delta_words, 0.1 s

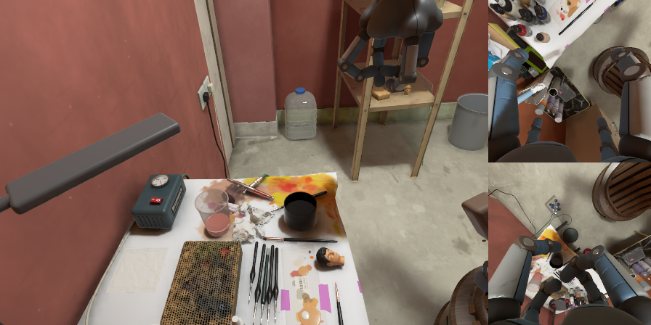R 257 291 567, 0 100 0, 1 0 -100, 31, tips 0 -35 177, -8 0 135, 0 16 157, -34 0 132. L 212 302 47, 0 100 0, -1 0 100, 195, tips 0 110 179, 110 0 179, 0 -110 179, -110 0 179. Camera 1355, -8 62 78, 99 12 0

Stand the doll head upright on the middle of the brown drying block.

R left 2 near 2 tipaway 0 open 3t500499500i492500492m500503505r500500500 L right 0
